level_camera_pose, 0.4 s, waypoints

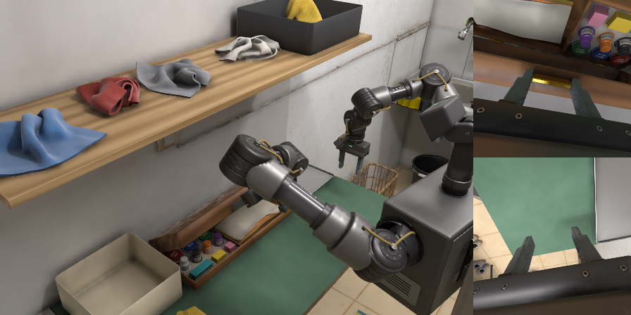R 427 898 1413, 0 100 0, -75 0 66, 60. L 21 879 1178, -52 72 46, -66 0 -75, 60. Base. Camera 1060, 0 52 86, 100 0 0
R607725603500600500425500566060 L505720545448572546434500425060 B500500500

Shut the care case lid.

L510727541447570547434500425054
